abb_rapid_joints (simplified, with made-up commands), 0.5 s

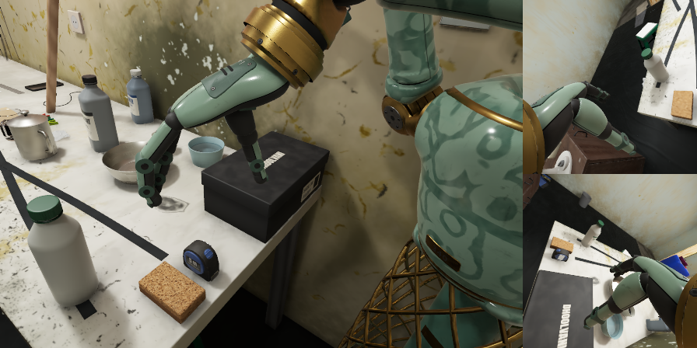R joints 152 -5 -91 112 -114 84 74, 255 -384 1077, 0 0 -100, 100 0 0, 81, tips 13 -10 103, 18 89 104, 3 90 105. L joints 132 -4 72 64 103 76 -115, 455 -42 1081, 0 0 -100, -100 0 0, 81, tips 13 10 103, 18 -89 104, 3 -89 105. Torso joints 642. Camera 496 181 1235, -32 -78 -54, -94 34 7
T_ROB_R: MoveAbsJ [151.8,-5.5,-91.4,112.2,-114.3,84.3,74.3], v10, fine, tool0;
T_ROB_R: g_MoveTo 80.6;
T_ROB_R: Set_thumb [12.6,-10.3,103.3];
T_ROB_R: Set_index [17.8,89.0,104.3];
T_ROB_R: Set_middle [3.4,89.6,105.3];
T_ROB_L: MoveAbsJ [132.0,-3.6,72.5,63.9,102.6,76.4,-114.7], v10, fine, tool0;
T_ROB_L: g_MoveTo 80.6;
T_ROB_L: Set_thumb [12.8,10.3,103.3];
T_ROB_L: Set_index [17.8,-89.0,104.3];
T_ROB_L: Set_middle [3.5,-89.5,105.3];
Set_torso [642.3];

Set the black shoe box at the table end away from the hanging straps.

T_ROB_R: MoveAbsJ [151.6,-5.4,-91.3,112.1,-114.1,84.2,74.3], v10, fine, tool0;
T_ROB_L: g_MoveTo 28.4;
T_ROB_L: Set_thumb [51.5,-84.4,64.1];
T_ROB_L: Set_index [22.4,-120.8,81.1];
T_ROB_L: Set_middle [3.4,-125.7,88.6];
